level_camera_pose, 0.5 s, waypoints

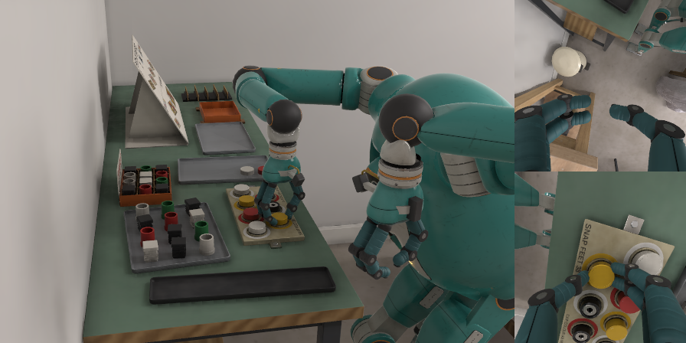R 61 620 1175, -1 100 -1, -87 -1 -50, 28, tips 0 -23 145, 12 22 146, -12 22 146. L 204 482 745, 0 100 0, 85 0 53, 22, tips 0 20 129, 12 -19 131, -12 -19 131. Base. Camera 651, 1 40 92, 100 -2 0
R515655544499600499413499450028t500500500i500500500m500500500 L551620436500600500585500553022t500500500i500500500m500500500 B500500500

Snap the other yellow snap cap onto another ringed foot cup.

R516655544500600499413500450014t500520492i500484496m500485495 L551620436500600500585500553023t500500501
